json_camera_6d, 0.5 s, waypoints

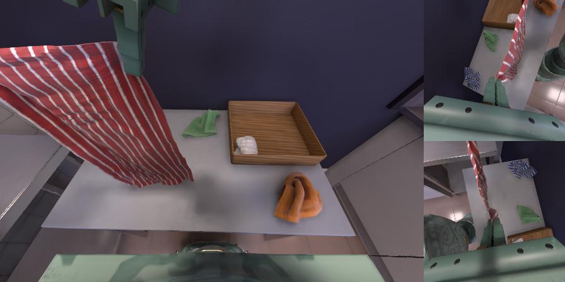R -102 -104 187, -38 43 82, 4 -88 48, 2. L -339 -105 186, 35 16 92, 12 97 -22, 2. Base. Head 0 52. Camera 1337, 0 -62 -79
{"right": {"position": [-0.102, -0.104, 0.187], "rotation": [-0.926, -0.210, -0.313, 0.037, -0.876, 0.480], "gripper": 0.002}, "left": {"position": [-0.339, -0.105, 0.186], "rotation": [0.930, -0.183, -0.318, 0.116, 0.969, -0.216], "gripper": 0.002}, "base": [0.000, 0.000, 0.000], "head": [0.000, 0.908]}

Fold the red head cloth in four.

{"right": {"position": [-0.108, -0.091, 0.179], "rotation": [-0.924, -0.217, -0.314, 0.028, -0.858, 0.513], "gripper": 0.000}, "left": {"position": [-0.345, -0.091, 0.178], "rotation": [0.936, -0.169, -0.308, 0.119, 0.977, -0.175], "gripper": 0.002}, "base": [0.000, 0.000, 0.000], "head": [0.002, 0.907]}
